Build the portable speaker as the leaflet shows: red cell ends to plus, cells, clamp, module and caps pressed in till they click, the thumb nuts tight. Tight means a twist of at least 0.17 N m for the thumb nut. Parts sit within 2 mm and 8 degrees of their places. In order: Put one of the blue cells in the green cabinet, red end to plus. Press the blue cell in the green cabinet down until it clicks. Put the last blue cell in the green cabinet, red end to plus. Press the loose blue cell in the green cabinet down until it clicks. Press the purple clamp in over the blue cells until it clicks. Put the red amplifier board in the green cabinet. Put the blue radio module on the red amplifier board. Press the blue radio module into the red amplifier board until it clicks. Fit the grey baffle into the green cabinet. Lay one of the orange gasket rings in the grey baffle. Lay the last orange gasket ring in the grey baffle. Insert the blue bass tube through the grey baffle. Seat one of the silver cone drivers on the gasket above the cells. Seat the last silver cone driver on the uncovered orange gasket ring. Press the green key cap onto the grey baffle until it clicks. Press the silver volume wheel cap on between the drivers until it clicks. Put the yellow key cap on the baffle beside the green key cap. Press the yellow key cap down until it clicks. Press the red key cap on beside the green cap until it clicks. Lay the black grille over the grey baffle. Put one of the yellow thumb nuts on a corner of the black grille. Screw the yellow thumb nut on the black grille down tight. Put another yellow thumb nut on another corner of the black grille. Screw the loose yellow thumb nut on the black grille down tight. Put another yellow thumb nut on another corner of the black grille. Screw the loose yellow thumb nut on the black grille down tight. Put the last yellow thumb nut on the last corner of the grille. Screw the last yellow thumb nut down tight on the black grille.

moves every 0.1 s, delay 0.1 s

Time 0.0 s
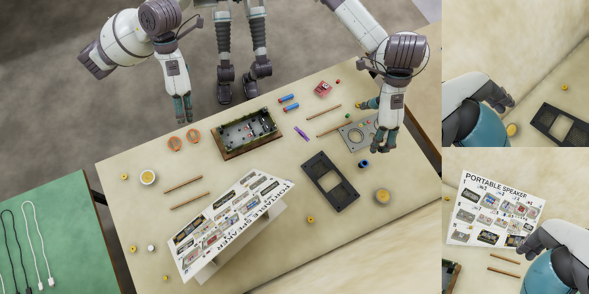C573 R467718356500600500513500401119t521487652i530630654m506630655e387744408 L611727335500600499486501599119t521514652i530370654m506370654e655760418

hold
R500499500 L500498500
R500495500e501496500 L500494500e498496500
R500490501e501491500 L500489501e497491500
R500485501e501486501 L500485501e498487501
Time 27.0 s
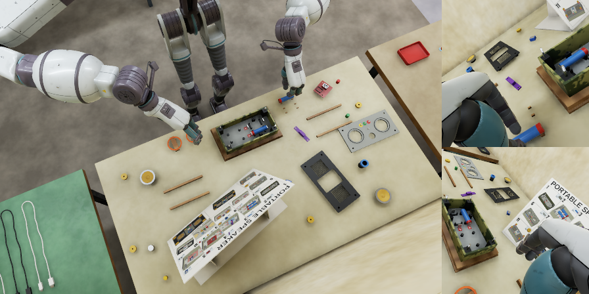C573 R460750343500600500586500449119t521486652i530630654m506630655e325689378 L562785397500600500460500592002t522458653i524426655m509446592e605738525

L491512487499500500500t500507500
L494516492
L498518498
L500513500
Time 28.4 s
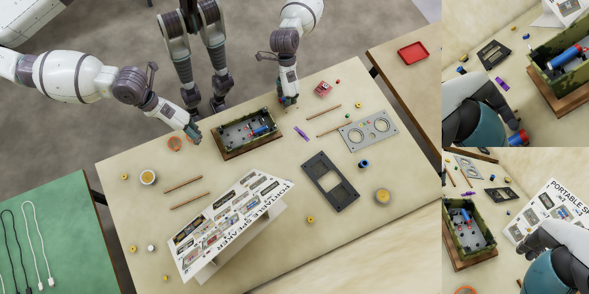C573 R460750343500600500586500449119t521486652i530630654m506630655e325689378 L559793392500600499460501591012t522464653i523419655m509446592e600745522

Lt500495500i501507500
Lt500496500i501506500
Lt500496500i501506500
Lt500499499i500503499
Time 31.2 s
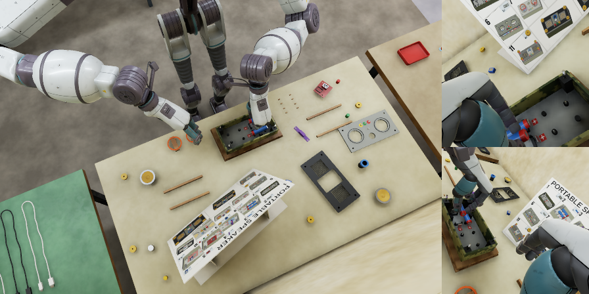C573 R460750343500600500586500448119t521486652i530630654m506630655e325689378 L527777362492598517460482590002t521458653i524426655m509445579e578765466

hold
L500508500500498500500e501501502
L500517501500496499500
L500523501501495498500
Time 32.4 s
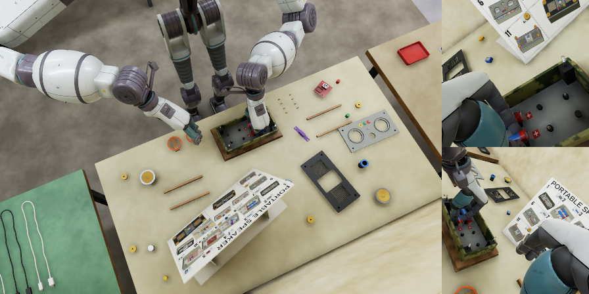C573 R460750343500600500586500448119t521486652i530630654m506630655e325689378 L527787363493598517453482587002t521458653i524427655m509445579e576767469

L500500500500500500500
hold
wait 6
Lt504486496i502512496
Lt502493498i501506498
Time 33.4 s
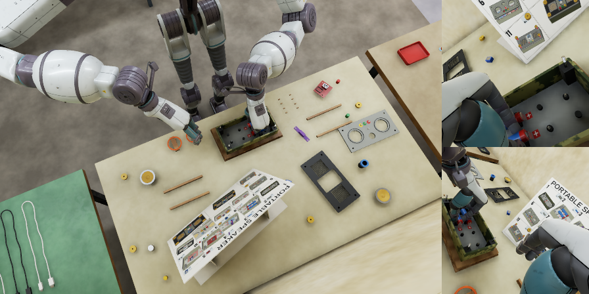C573 R460750343500600500586500449119t521486652i530630654m506630655e325689378 L526787363493598517453482586002t521458653i524427655m509445579e576767469

L500502500t499500500i500499500
Lt500501500
hold
Lt501500499i500498500
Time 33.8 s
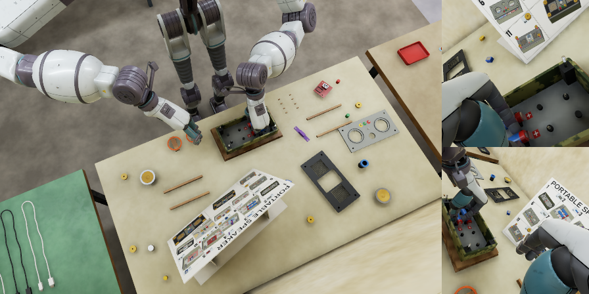C573 R460750343500600500586500448119t521486652i530630654m506630655e325689378 L527787363493598517453482586005t520461654i524427655m509445579e575767469

Lt501501499i500497500
Lt501503499i499494500
Lt501503500i499493501
Li498492501
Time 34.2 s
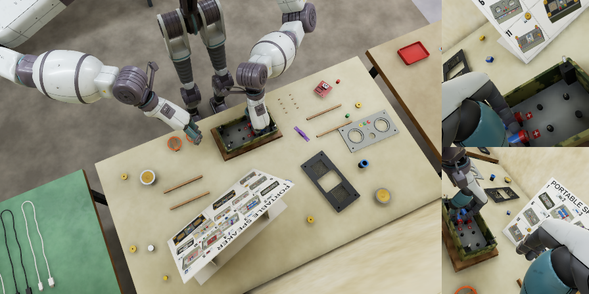C573 R460750343500600500586500448119t521486652i530630654m506630655e325689378 L527788363493598517453482586006t521461652i524426653m509445579e576767469

Lt500504501i498491502
Lt500505501i498490502
Li498490502
L500499499t501506501i498489502
L500495500i498488502
L503492501499500499500t500506501i498488502
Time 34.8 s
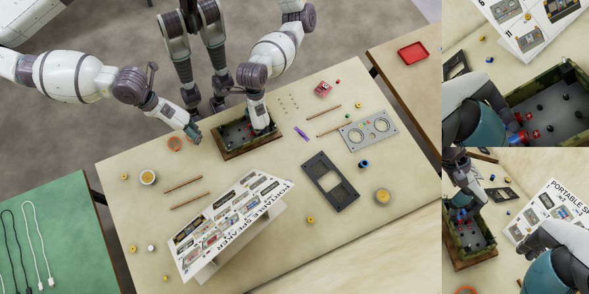C573 R460750343500600500586500448119t521486652i530630654m506630655e325689378 L526787363493598517453482586008t521462653i524424654m509445579e575767469

L507490502496500498500t500507502i498490502
L509493504494500498500
L510497506493500498500i499498501
L509500506493500498500t499501500i500504499
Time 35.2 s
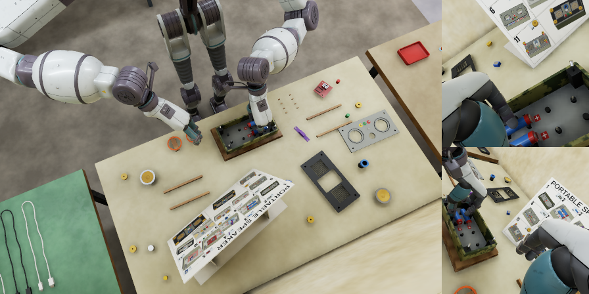C573 R460750343500600500586500449119t521486652i530630654m506630655e325689378 L530783364496599510453490588018t522467654i522413656m509445579e579766473

L507501505495500498500t499500500i501507499
L504500503497500499500i501507499
Lt499500500
Lt498500500
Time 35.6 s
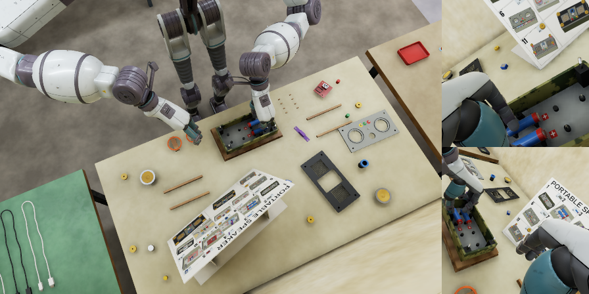C573 R460750343500600500586500448119t521486652i530630654m506630655e325689378 L532783365498600504453495588013t522466654i523420655m509445579e581765477

hold
Lt499499500i500501500m500501503
Lt501495499i501504500m499501514
Lt501493499i501506500
Lt501493500i501506500
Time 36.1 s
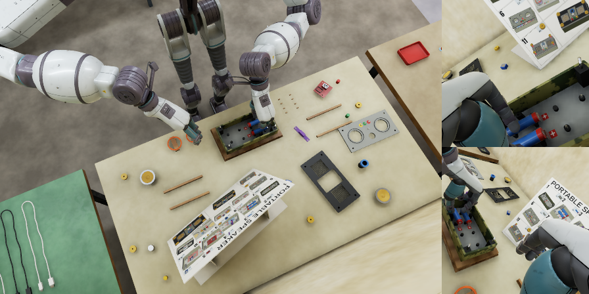C573 R460750343500600500586500449119t521486652i530630654m506630655e325689378 L532783365498600505453495588008t521463653i524423655m509446588e581765478

Li500506500
Lt500496500i500506500
Lt500495500i501506500
Lt500494500i501506500
